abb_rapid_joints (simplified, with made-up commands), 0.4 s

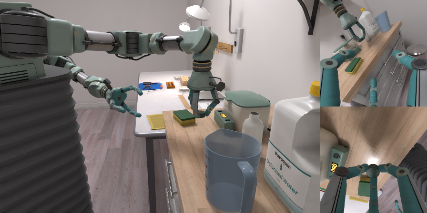R joints 82 -9 86 96 61 114 -74, 459 -461 96, 1 1 -100, -65 76 0, 23, tips 0 -21 145, 16 10 144, -16 10 144. L joints 63 19 -102 100 -141 -6 -66, 395 -192 80, 0 -99 -17, -100 0 0, 97, tips 0 57 146, 49 -28 147, -49 -28 147. Torso joints 420. Camera -176 -842 394, 70 62 -35, 66 -75 -3
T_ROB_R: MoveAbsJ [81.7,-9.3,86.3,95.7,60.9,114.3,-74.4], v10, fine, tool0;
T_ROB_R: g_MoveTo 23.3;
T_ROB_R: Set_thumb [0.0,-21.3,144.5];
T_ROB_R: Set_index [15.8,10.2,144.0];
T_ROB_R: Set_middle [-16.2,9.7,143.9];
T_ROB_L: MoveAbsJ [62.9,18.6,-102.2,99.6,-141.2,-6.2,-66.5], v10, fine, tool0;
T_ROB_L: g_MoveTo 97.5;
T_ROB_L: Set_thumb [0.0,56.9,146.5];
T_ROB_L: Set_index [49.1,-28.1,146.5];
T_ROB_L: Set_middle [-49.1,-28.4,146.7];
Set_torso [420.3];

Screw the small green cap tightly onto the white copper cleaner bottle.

T_ROB_R: MoveAbsJ [96.5,-1.6,90.0,88.4,48.0,110.8,-101.4], v300, fine, tool0;
T_ROB_R: g_MoveTo 8.4;
T_ROB_R: Set_thumb [0.0,7.6,126.8];
T_ROB_R: Set_index [-16.9,-10.1,116.4];
T_ROB_R: Set_middle [17.4,-10.3,115.9];
T_ROB_L: Set_thumb [0.0,56.7,146.9];
T_ROB_L: Set_index [49.4,-28.3,146.5];
T_ROB_L: Set_middle [-49.3,-28.1,146.5];
